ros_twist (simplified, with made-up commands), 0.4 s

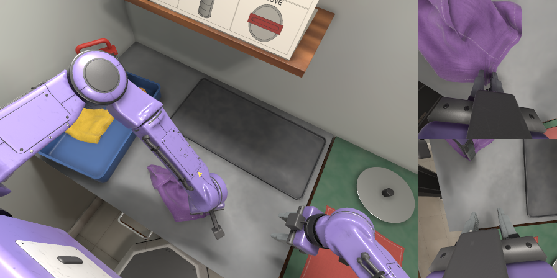R 408 -217 123, -3 35 -94, 100 9 0, 46. L 355 -15 13, 0 0 -100, 68 -73 0, 17. Base. Camera 219 -79 798, 40 22 -89, 55 -84 4

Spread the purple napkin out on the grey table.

right_twist: {linear: {x: 0.000, y: 0.000, z: 0.000}, angular: {x: 0.00, y: 0.00, z: 0.00}}
right_gripper: {position: 0.046}
left_twist: {linear: {x: 0.004, y: -0.005, z: 0.000}, angular: {x: 0.00, y: 0.00, z: 0.00}}
left_gripper: {position: 0.008}
cmd_vel: {linear: {x: 0.000, y: 0.000}, angular: {z: 0.000}}
